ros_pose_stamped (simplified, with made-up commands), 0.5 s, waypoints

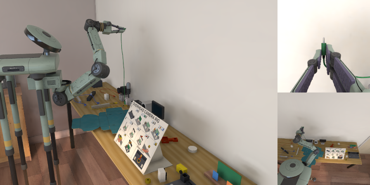R 683 143 681, 97 20 -14, -5 -42 -91, 10. Base. Camera 363 -1717 796, 22 92 -31, 97 -24 0
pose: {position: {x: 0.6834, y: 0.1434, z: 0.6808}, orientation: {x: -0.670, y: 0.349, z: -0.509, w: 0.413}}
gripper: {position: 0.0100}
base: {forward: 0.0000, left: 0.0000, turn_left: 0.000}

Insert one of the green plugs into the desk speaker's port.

pose: {position: {x: 0.5806, y: 0.0759, z: 0.6388}, orientation: {x: -0.759, y: 0.308, z: -0.435, w: 0.374}}
gripper: {position: 0.0000}
base: {forward: 0.0000, left: -0.0001, turn_left: 0.000}
